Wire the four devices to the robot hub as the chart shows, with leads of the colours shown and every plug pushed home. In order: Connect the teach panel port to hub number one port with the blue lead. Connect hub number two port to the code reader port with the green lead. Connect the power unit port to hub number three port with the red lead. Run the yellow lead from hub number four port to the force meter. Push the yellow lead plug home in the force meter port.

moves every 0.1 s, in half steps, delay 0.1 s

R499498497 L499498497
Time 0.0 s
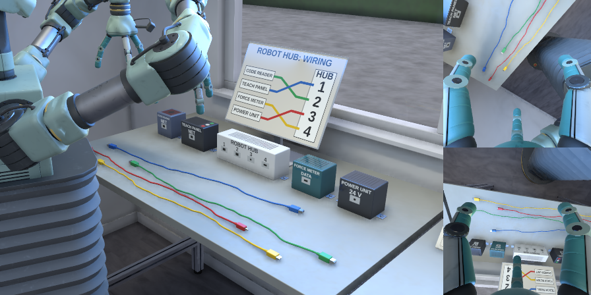C521 R480581539500600500460500592142t500418647i571541647m429541647e480544472 L425578623500600500540500408142t500582647i571459647m429459647e371545660

B501497505
B502491518
B504482535
B506474551
B508468562
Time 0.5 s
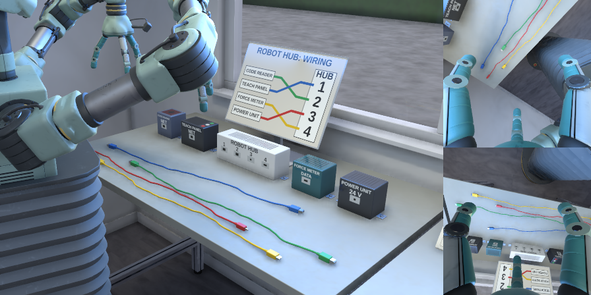C521 R481580543500600500454500589142t500418647i571541647m429541647e484544475 L421578624500600499546500411142t500582647i571459647m429459647e367545657

B510465569
B510464571
B509466567
B508471558
R494496500 B506478544
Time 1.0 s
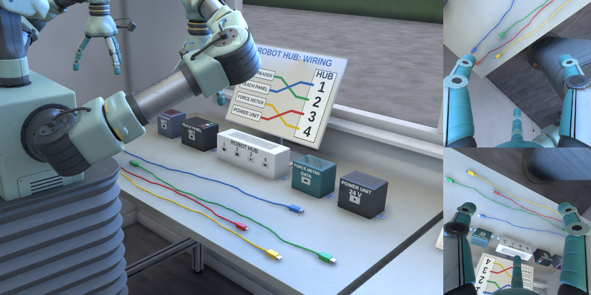C521 R487581555500600500435500576142t500418647i571541647m429541647e505544490 L409578619500600500566500425142t500582647i571459647m429459647e348545640

B503487527
L494498500
hold
hold
hold
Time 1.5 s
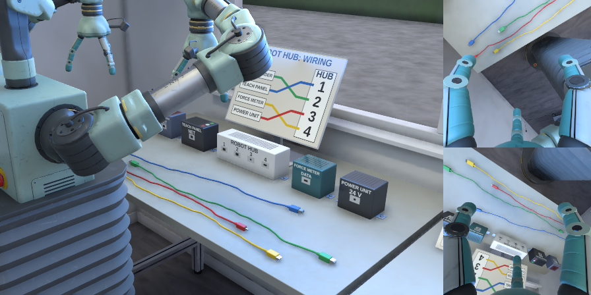C521 R487580559500600500430500571142t500418647i571541647m429541647e511544497 L405578618500600500570500429142t500582647i571459647m429459647e342545633

hold
hold
hold
hold
hold
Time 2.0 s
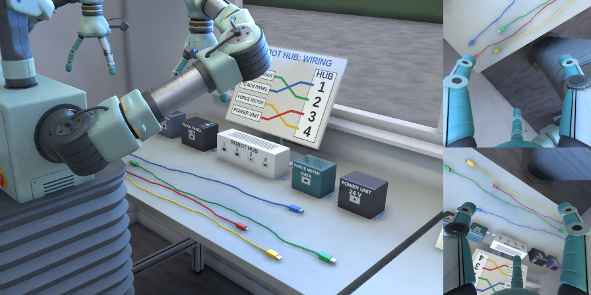C521 R487581560500600500430500571142t500418647i571541647m429541647e511544497 L406578618500600500570500429142t500582647i571459647m429459647e342545633

R504498500499500497500t500502500i498499500m502499500 L498498504499492497500t500497500i498501500m502501500
R515498500497500497500t500511500i491495500m509495500 L499498513497484497500t500489500i490506500m510506500
R533502505494498493500t500512500i490494500m510494500 L502502527494468493500t500488500i490506500m510506500
R544506508490498492500t500510500i491495500m509495500 L502504538493454491500t500490500i490506500m510506500
R554512511488498488500t500507499i491495499m509495499 L501510546492442488500t500493500i491505500m509505500
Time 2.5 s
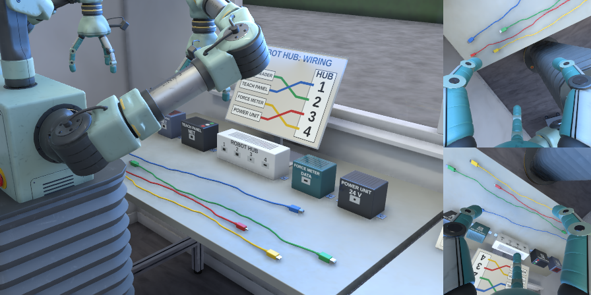C521 R491581560502600497429504571126t500429647i562536647m438536647e510543498 L406578621503600498579496438126t500571647i562465647m438465647e341546633

R556516512488498486500t500506500i491495500m509495500 L499514549493438486500t500494500i490506500m510505500
R554522510488496486500t500505500i491495500m509495500 L500520552495436485500t500495500i490505500m510505500
R554526510488496486500t500506500i490494500m510494500 L501522550496436483500t500494500i490505500m509506500
R553530509488496486500t500507500i490494500m510494500 L502526546498436484500t500493500i490506500m510506500
R551532508490498487500t500508500i490494500m510494500 L501530546498438484500t500492500i490506500m510506500
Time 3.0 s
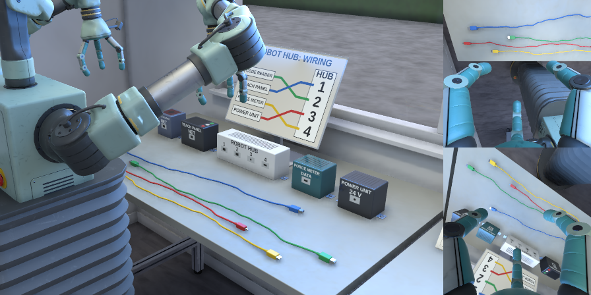C521 R503586563512599488429517568100t500438647i548528647m452528647e508540501 L406582633516599497597484483099t500562647i548472647m452472647e335555636

R549536507490498487500t500508500i490494500m510494500 L501536544501438483500t500492500i490506500m510506500
R549538507490498487500t500508500i496498500m504498500 L501540546502438484500t500492500i496502500m504502500
R546542508490498487500t500508500i496497500m504498500 L501542544504436484500t500492500i496503500m504502500
R544542508490498487500t500508500i497498500m503498500 L502544542506436485500t500492500i497502500m503502500
R541546506490498487500t500500499i498499500m502499500 L503548540508436486500t500500499i498501500m502501500
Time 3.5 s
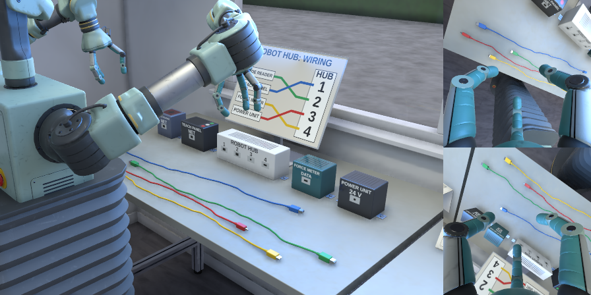C521 R514595565521596480430529565077t500451647i539522647m461522647e507542506 L407591644526596508591472530076t500549647i538478647m462478647e329565637

R541544506490496487500t500509499i486492497m514492497 L504550538509436484500t500491499i486508497m514508497
R539546505492496488500t500503500i499499500m501499500 L504552538511436485500t500496500i499500500m501501500
R539548505491498490500t500505500 L504554538510436487500t500495500
R537550505492498488500t500502501i505503501m495503501 L504556536512438488500t500499500
R537552505490498487500t500502500 L505558535513438490500t500499500m497498500
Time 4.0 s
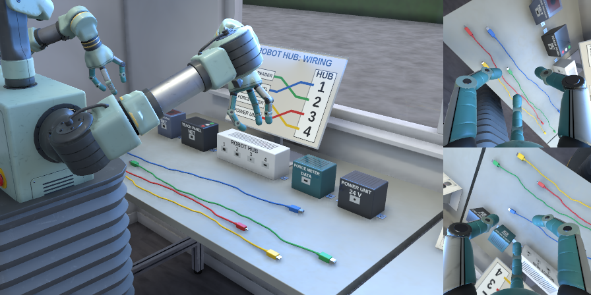C521 R524605567530592473432540561066t500457646i534519647m466520647e507547511 L408603654528592528563460567065t500542646i534480647m466481647e326573637

R535550504492498488500 L504558532515436491500
R533552505491498490500 L505558530516436494500
R531552504491496490500 L506560528516436494500
R531554504490496487500 L506560528517436496500
R529554503490498487500 L506560526516436498500e562508517
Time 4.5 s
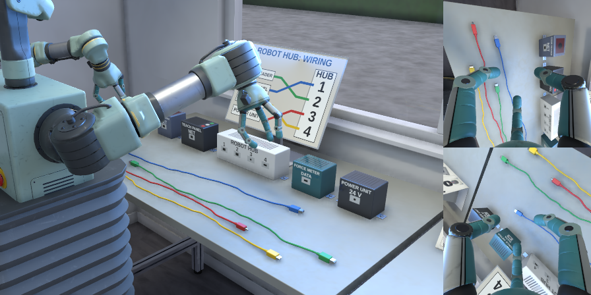C521 R532617569538586467434550556066t500459646i536520647m464521647e507555517 L409617663514586549523449583067t500541646i535479647m464479647e330578639

R529556503490498487500 L505560524518436499500e574496515
R527556503490498487500 L506560522517436501500e579478513
R525558502490496487500 L506558522516436502500e589474511
R523556503490496487500 L504554521516436504500e601476507
R521558502490496487500 L505554519517438505500e604488504
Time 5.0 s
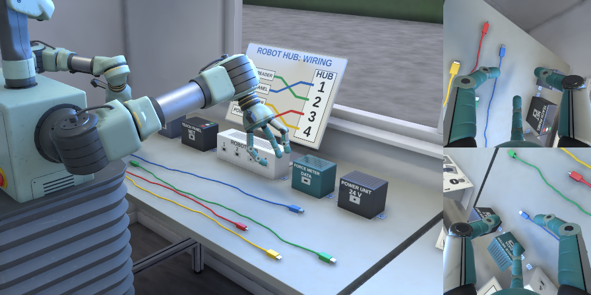C521 R538629570546580461438560551066t500459646i536520647m464521647e506563524 L409630669489580559486440579067t500541646i535479647m464479647e346577642

R518558503491498485500 L505554515517438507500e613496499
R517560501489498485500 L505552513514438508500e613504495
R514556502489496485500 L504546510511440509500e610506489
R512552498491496485500 L503540508511444509500e601510486
R507544499494496489500 L503534503510456508500e587510484
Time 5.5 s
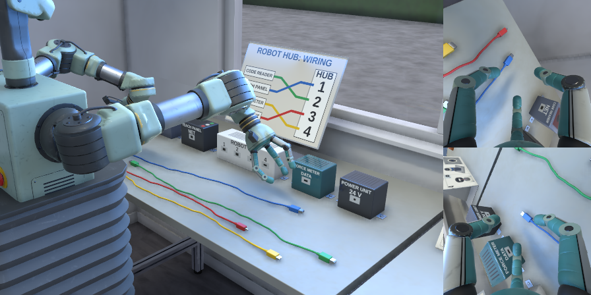C521 R543643571556570456445571543066t500459646i536520647m464521647e504574531 L409643673454571553454429554067t500541646i535479647m464479647e368575642

R503536497 L502530501507466505500e569512485
R499524497 L502526501504480502500
R499514497 L500522500
L498514499
hold
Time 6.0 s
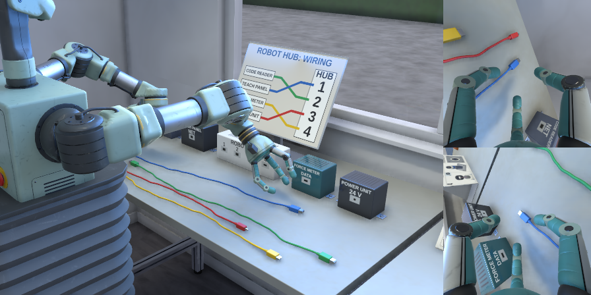C521 R544650571559567455447574541066t500459646i536520647m464521647e502580534 L409650674441567545447426541067t500541646i535479647m464479647e381577639

L499498497
hold
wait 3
R499496493 L498494495
hold
R499494493
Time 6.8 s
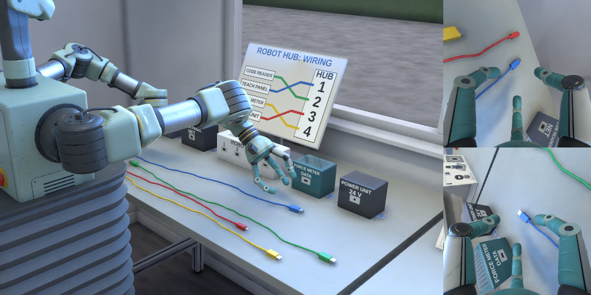C521 R544651571559567455447574541066t500459646i536520647m464521647e502581534 L409651674442567546447426541067t500541646i535479647m464479647e381578639

hold
hold
hold
R503508493t500506500i494497500m506497500 L492504503t500494500i494504500m506503500
R509518489t500512500i489494500m510494500 L483514510t500488500i489507500m510506500
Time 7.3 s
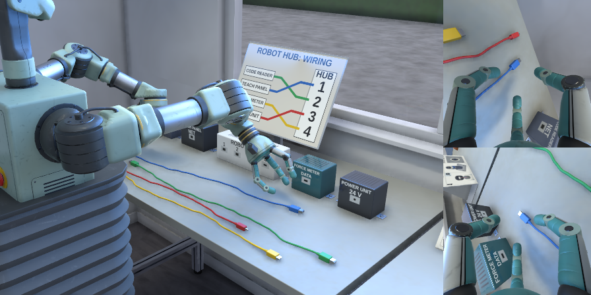C521 R544650571559567455447574541066t500459646i536520647m464521647e503580533 L409651674442567546447426541066t500541646i535479647m464479647e381578640

R517534481m510494500 L468528519t500488500m510506500
R522542479t500502500i498499500m502499500 L459538526499500502500t500495500i498501499m504502500
R525548476t500509498i488493496m512493496 L455546529t500491497i488507495m512507496
R524550478498500499500t500503500i497498500m503498500 L455546529t500497500i497502500m503502500
R519544480t500504500i497498500m503498500 L464542524502498501500t500492498i489506497m510506497
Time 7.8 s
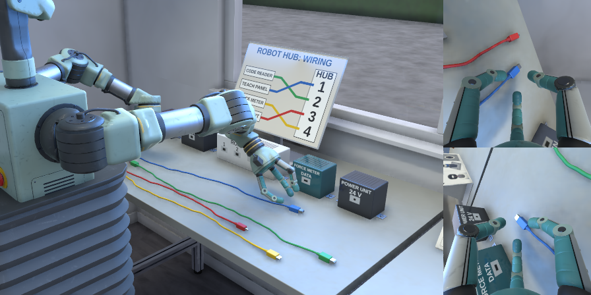C521 R548659567559567455447574541038t500472646i523513645m477513645e504586531 L402659679441567545447426541037t500527645i523487645m477487645e376582641

R515536485t500506498i492495497m508495497 L471536518t500482493i478512489m522513489
R509524489t500519492i477487488m523487488 L483526510t500498499i497502499m503502499
R506516492t500503500i496498499m504498499 L490518504t500506503i508495504m493496504
Rt500494503i508505504m492505504 Li517489508m485490507
Rt500488505i511510505m490509505 Li519485509m491494504
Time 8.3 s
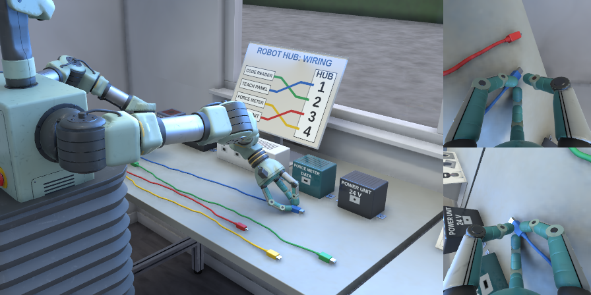C521 R551666565559566454447575540014t500486641i514505642m485506642e504592531 L397665683441566545447425540015t500520644i509498639m486492643e374588642

Rm491507503 L494506498i519484509
Ri507506503m493506503 Li518480509
Ri506506502m494506502 Li516478508
Ri506506502 Li502493501m500498500
Rt500501500i503504502m497504502 Lt500498500i498495501m501500500
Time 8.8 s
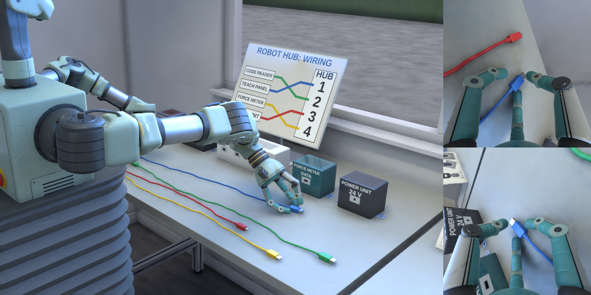C521 R551666565559566454448575541034t500474646i522511646m478511646e504593531 L397665683440566545447425540038t500526647i527489647m478488646e374589641

Rt500505500i497500501m502500501 L493504495t500495500i493499500m504502500
Rm503500501 L488504493t500495500i492500500
Rt500505500i496499500m504500500 L487504495t500495500i492500500m504501501
Rt500505500i495499500m505500500 Lt500495500i494500500m504501501
Rt500505500i495499500m505500500 Lt500495500i495500500m504500500
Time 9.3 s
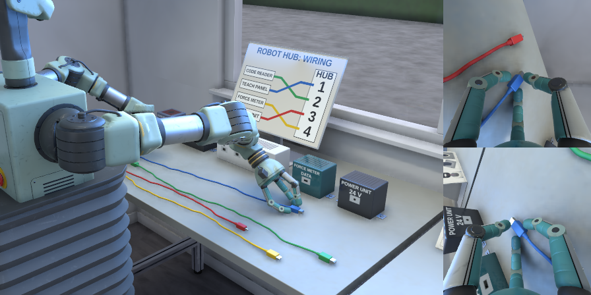C521 R551666565559566454447575541026t500479646i519509646m480509646e504593531 L395666682441567545447425540025t500520647i519492646m481492646e372589642

Rt500505500i495500500 Lt500495500i495500500m505501500
Rt500505500i495499500m504500500 Lt500495500i495501500m505501500
Rt500505500i496499500m504499500 Lt500495500i495501500m505501500
Rt500505500i500501500m500502500 Lt500495500i500498500m500498500
Rt500505500m500502500 Lt500495500
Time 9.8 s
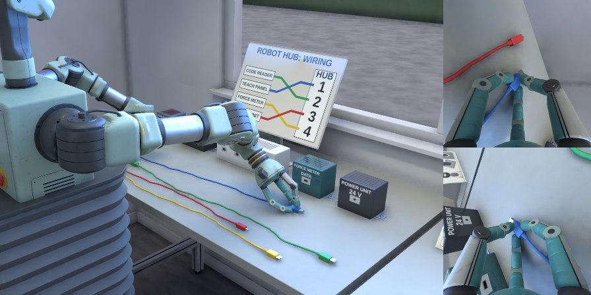C521 R551666565559566454447575540015t500487647i515507647m484507647e504593531 L395666682441567545447425540014t500512647i515494647m485494647e372589642

Rt500505500 Lt500495500
Rt500505500 Lt500498499i497500499m504500499
Rt500502499i497500499m503500499 Lt500486491i480509489m520509489
Rt500513492i481490489m519491490 Lt500476482i467517475m533517475
Rt500515490i478488487m522489487 Lt500471477i462520466m538520465
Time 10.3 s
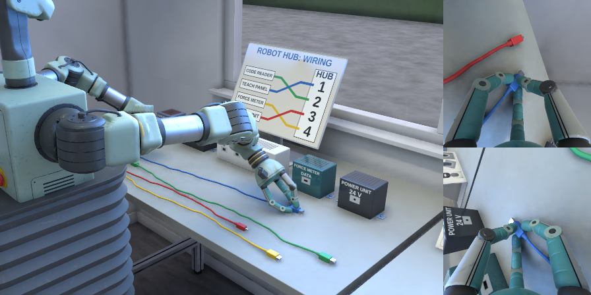C521 R551666565559566454447575540013t500492647i515508646m484508646e504593531 L395666683440566545447425540008t500506645i514494646m486494646e372589642

Rt500515491i479488487m521489487 Lt500474481
Ri478489486m522489486 Lt500476483m537517467
Rt500514492i477489486m523489486 Lt500478484
Ri476489485m524489485 Li463518466m538516467
Rt500515491i475489484m525489484
Rt500516490i474489482m526488482
hold
Rt500517489i472488480m527487481 Lt500479485i462517466m538515466
Rm528487480
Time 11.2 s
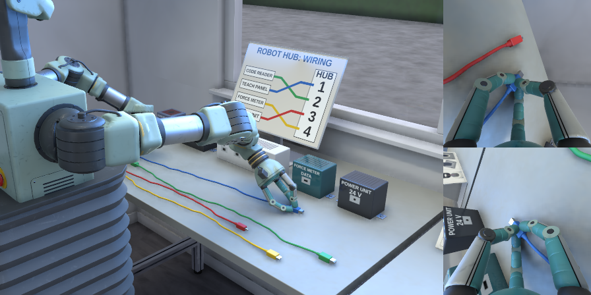C521 R551666565559566454448575540007t500495644i513505646m486506645e504593531 L395666683440566545447425540004t500503643i513495645m487497645e372589642

Rt500518488i471487478m529487478
Ri470487477m530486478
Rt500519487i469486476m531486476 Lt500479486m539514466
Ri468486475m532486476
Rt500520486i467486474m533485474 Lt500480486i461517465
Lt500487491m539514465
Rt500521486i466485472m534484473 Lt500513499i471512480m528509482
Rt500521485i465485470m535484471 Lt500516502
Lt500530509
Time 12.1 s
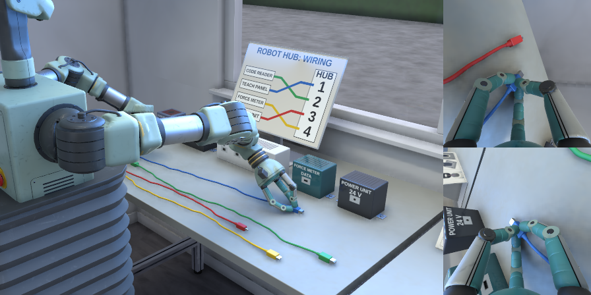C521 R551666565559566454448575540006t500496644i513505645m486506645e504593531 L395666682440566545447425540005t500505642i513496645m487497645e372589642

Rt500522484i463484468m536484469 Lt500530507i472506481m528503483
Rm537483468 Lt500530504i472504482
Rt500523483i462484466m538483466 Lt500531500
Lt500531497i476503486m524501487
Lt500531494
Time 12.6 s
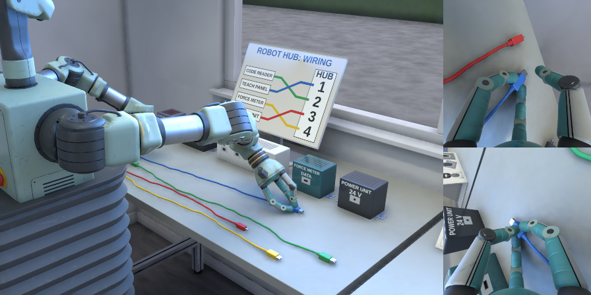C521 R551666565559566454448575540005t500496644i513505645m486506645e504593531 L395667682441567545447425540034t500549650i513501644m487502644e372589642

Lt500531491
Lt500528489
Rt500522485 Lt500521490
hold
hold
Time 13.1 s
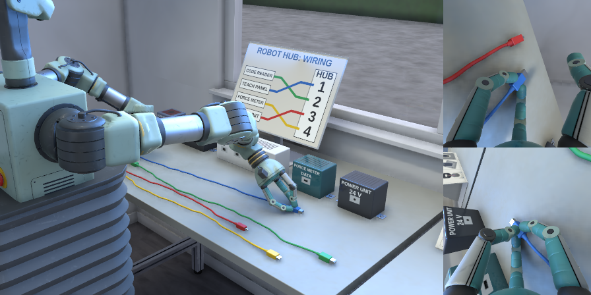C521 R551666565559566454448575540005t500497643i513505645m486506645e504593531 L395666682441567545447425540063t500592640i513501644m487502644e372589642

Rt500499498i464485470m536484470
Rt500487499i472489480m528488480
Rt500479505i472489481
Rt500470508i472493482m528493482
Rt500470506i472496483m528496483
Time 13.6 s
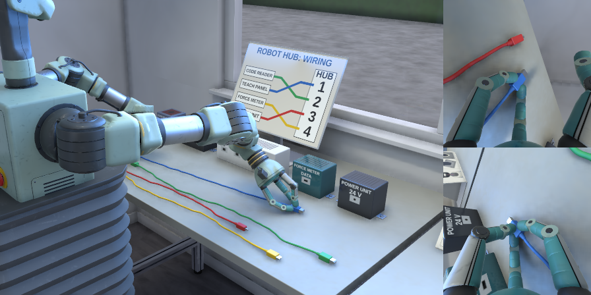C521 R551667565559566454447575540009t500489643i513501644m486501644e504593531 L395667683440567545447425540068t500599635i513501644m487502644e372589642

Rt500469503i472498484 L497496497
Rt500468499
Rt500469496i476498486m525498486
Rt500469492
Rt500470489
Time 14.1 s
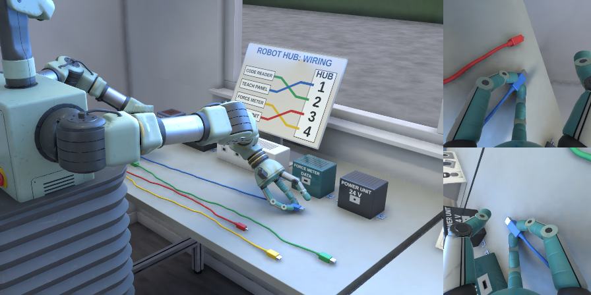C521 R551666565559566454447575540044t500436650i513500644m486500644e504593531 L395667682441567545447425540068t500599635i513501644m487502644e372589642

Rt500473488m525497486
Rt500480490
hold
R500494496 L499494497
R499480497 L502478494
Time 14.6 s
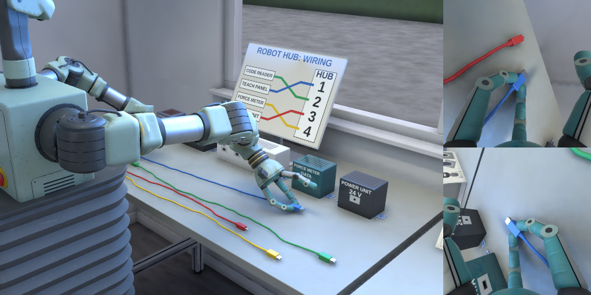C521 R551666565559566454447575540068t500400635i513500644m486500644e504593531 L395667682441567545447425540068t500599635i513501644m487502644e372589642

R496458500 L508456492500502500500
R491418507 L520420489500508500500
R483384515502498501500 L531390487500516500500
R476358522502490501500 L548370488500530500500
R468352530500478500500 L558370490500544500500
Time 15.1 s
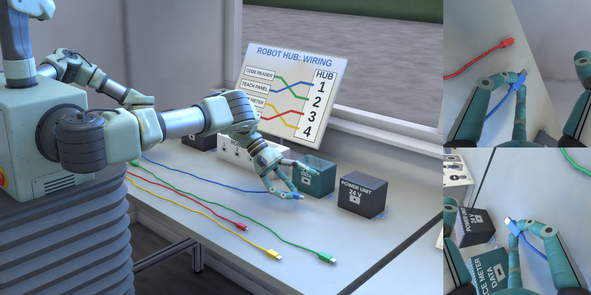C521 R550654567559566454447575540070t500398634i513500644m486500644e505583530 L398655681443567548449425543068t500599635i513501644m487502644e371580642

R461354538500468500500 L570386492500554500500
R451360549499462502500 L576404495500556500500
R440374562499458502500 L580426494500556500500
R427390576499454502500 L583442493501556498500
R413416590500452500500 L582462491501558498500
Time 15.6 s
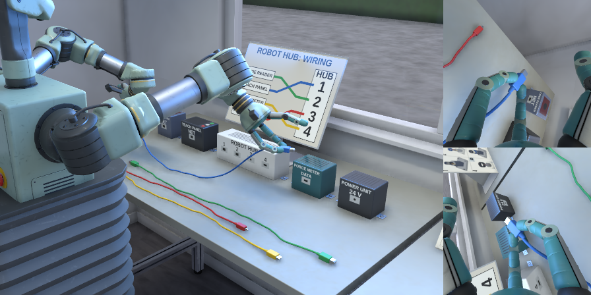C521 R542626575567567468440574529070t500398634i513500644m486500644e502559528 L412633681462567564466426558068t500599635i513501644m487502644e370564640

R404440596502450501500 L579478487499558497500
R395470602502448501500e461498542 L575496481498558499500
R394496603501448503500e460514549 L572510478498558499500
R394524603499450502500e460534555 L568524476500558500500
R398544599500452500500 L565532475501558498500
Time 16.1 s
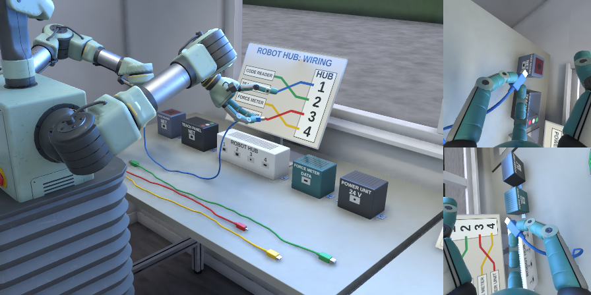C521 R520611600574568498432574502070t500398634i513500644m486500644e493552535 L433628678497568573497426568068t500599635i513501644m487502644e368563640

R402562596500452500500 L557542476501556498500
R409576590502450501500 L551550476499556497500
R417590585501448503500 L548556479498558499500
R426600580501448503500 L543560481498558499500
R440608572500446500500e483584530 L538560486500558500500e475552507
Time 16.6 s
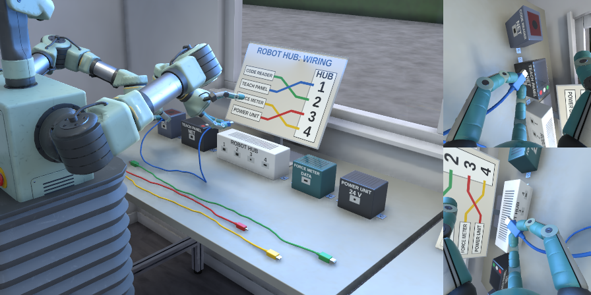C521 R498626623569568525436573476070t500398634i513500644m486500644e485563547 L447638674529568567526427563068t500599635i513501644m487502644e364573642

R455610566502446501500e489584521 L534560492501554498500e477548508
R475602555502454501500 L530556500499548497500
R490590546502464501500 L528550505499540497500
R508572538502478501500 L531544515498526499500
R519556534 L533538520500512500500
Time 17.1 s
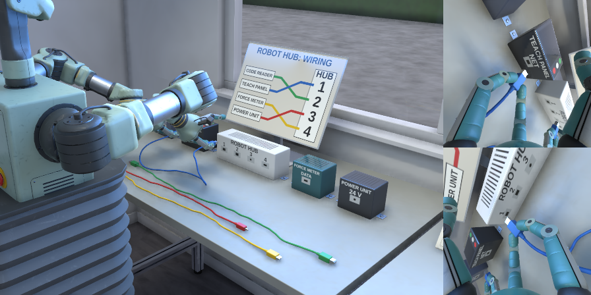C521 R488647638556569546448573455070t500398634i513500644m486500644e483581551 L455651672551568552547427550068t500599635i513501644m487502644e360583643

R522532524 L530524521
R517516516 L522510515
R510502506500500500500 L510500508
L504496502
hold
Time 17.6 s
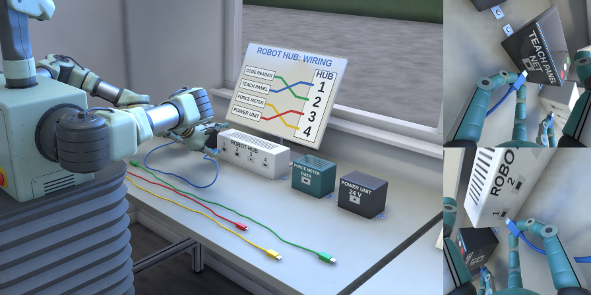C521 R492658645552569550451573452070t500398634i513500644m486500644e480590553 L461658677555568547551427546068t500599635i513501644m487502644e365587643

hold
R502496496
hold
hold
hold
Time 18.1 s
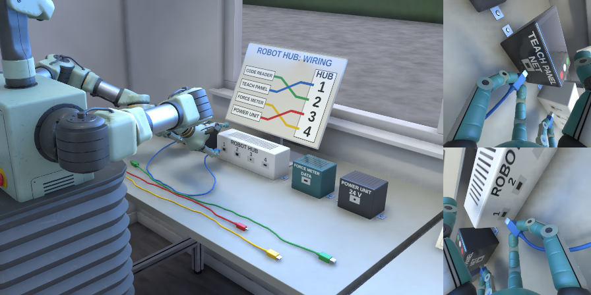C521 R492658645553569550451573452070t500398634i513500644m486500644e480590553 L462657677555568547551427546068t500599635i513501644m487502644e365587643

R501494498
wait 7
R500498496
hold
R503500499499500502500 L502498501
R506502502498500504500 L505500504499500502500
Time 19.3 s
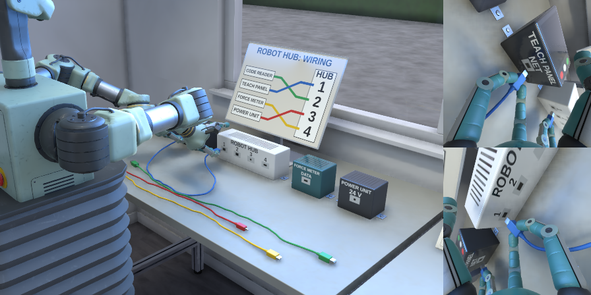C521 R492657646553569550451573452070t500398634i513500644m486500644e480590553 L462657677555568548551427546068t500599635i513501644m487502644e365587643

R506502502 L507500505
R506502502498502504500 L507500503499498502500
R506498502 L507498503
R508496506 L510498506
R508496506 L510496508e520500498
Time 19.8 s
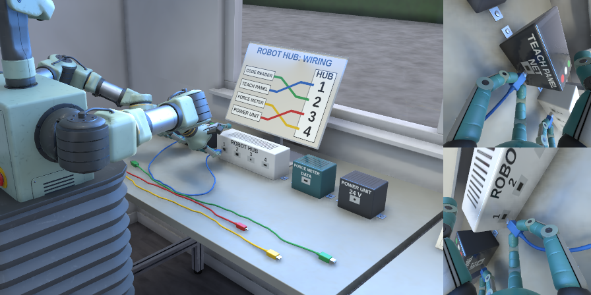C521 R493659647551571549449571451070t500398634i513500644m486500644e479592553 L463658678554569548551428547068t500599635i513501644m487502644e367587643

R510496506 L510496506e519498497
R508496506 L510496508e519500497
R508494506 L510494506e519498497
R506496502 Le516504498
hold
